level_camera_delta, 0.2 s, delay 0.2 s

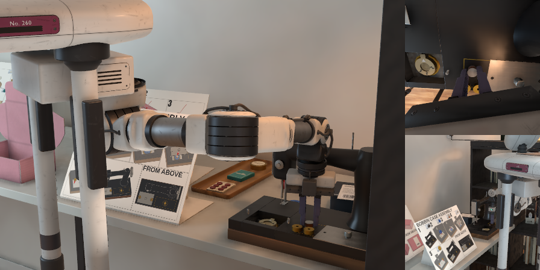R 255 582 1394, 1 100 0, 97 -1 -26, 19. Base. Camera 1505, 0 26 97, 100 0 0

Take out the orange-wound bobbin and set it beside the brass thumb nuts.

R500500500500500500513 B500500500
